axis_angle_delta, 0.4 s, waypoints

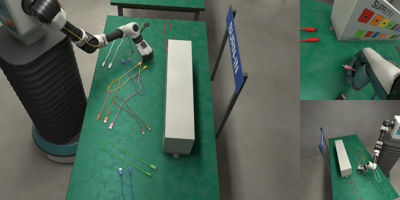R 489 -390 5, 13 -2 -99, -14 -99 0, 0, tips 17 35 106, 19 53 108, 7 44 68, -10 40 60, -21 40 55. Base. Camera -531 -1156 1344, 47 34 -82, 62 -79 3

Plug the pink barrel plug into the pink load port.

position: -5.9 -3.9 2.2; rotation: 0.01 0.00 -1.00 10.9; thumb: 0.1 0.5 -0.3; index: 0.1 -0.9 -0.6; middle: 0.0 0.0 -0.5; ring: 0.0 0.1 -0.3; little: 0.0 0.1 -0.3
base: 0.0 0.0 0.0
